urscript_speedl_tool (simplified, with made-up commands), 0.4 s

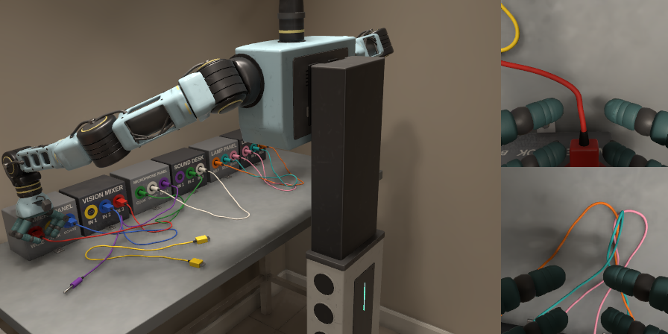R 120 500 1659, 0 100 0, -43 0 -90, 24, tips 19 -20 109, 19 20 109, -19 20 109, -19 -20 109. L -560 584 1127, 12 99 -9, -67 1 -74, 26, tips 19 21 109, 19 -22 109, -19 -21 109, -19 22 109. Base. Camera 641, -1 33 94, 100 4 0

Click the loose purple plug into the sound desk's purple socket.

right: speedl(in_tool([0.000, 0.000, 0.000, 0.00, 0.00, 0.00]), a=5)
right: rq_move(199)
right: set_thumb([0.000, 0.000, 0.000])
right: set_index([0.000, 0.000, 0.000])
right: set_middle([0.000, 0.000, 0.000])
right: set_ring([0.000, 0.000, 0.000])
left: speedl(in_tool([0.020, -0.001, -0.027, 0.00, -0.05, -0.02]), a=5)
left: rq_move(196)
left: set_thumb([0.000, 0.000, 0.000])
left: set_index([0.000, 0.000, 0.000])
left: set_middle([0.000, 0.003, 0.000])
left: set_ring([0.000, -0.001, -0.003])
set_base([-0.001, 0.000, 0.002])
